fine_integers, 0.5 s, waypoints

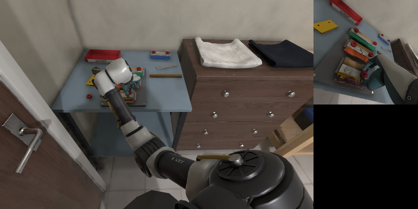R 578 -308 56, -1 0 -100, 68 -73 -1, 19, tips 15 29 124, 24 64 125, 6 62 125, -10 40 61, -21 40 54. Base. Head -39 44. Camera 86 -55 556, 51 -45 -73, -63 -77 4
57771,-30793,5647,-29176,-11482,81,1878,1532,2914,12409,2371,6362,12516,616,6221,12473,-967,3993,6056,-2083,3953,5448,0,0,0,-6883,7714

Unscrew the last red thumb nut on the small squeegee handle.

57804,-30757,5661,-19166,-24850,119,318,1630,4663,11857,2255,5526,12224,619,5507,12167,-1012,4127,5689,-2102,4071,5139,12,-2,1,-6862,7719
